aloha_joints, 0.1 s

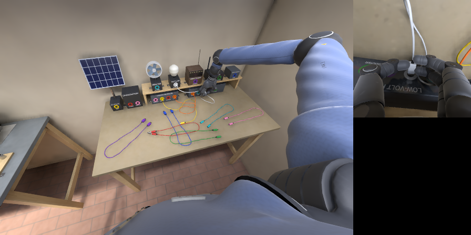R joints 98 50 -119 81 -59 3 27, 897 -504 891, 19 0 -98, -9 100 -1, 8, tips 0 -16 159, 15 11 159, -15 16 161. Torso joints 754. Base. Head -15 49. Camera 132 -28 1566, 63 -16 -76, -26 -97 0
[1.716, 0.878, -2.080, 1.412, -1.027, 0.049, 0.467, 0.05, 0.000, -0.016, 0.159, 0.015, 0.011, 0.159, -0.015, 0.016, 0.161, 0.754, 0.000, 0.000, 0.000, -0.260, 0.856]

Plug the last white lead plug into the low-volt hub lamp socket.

[1.712, 0.864, -2.077, 1.387, -1.027, 0.059, 0.460, 0.00, 0.000, 0.010, 0.139, 0.015, -0.007, 0.147, -0.015, -0.008, 0.147, 0.754, 0.000, 0.000, 0.000, -0.260, 0.856]
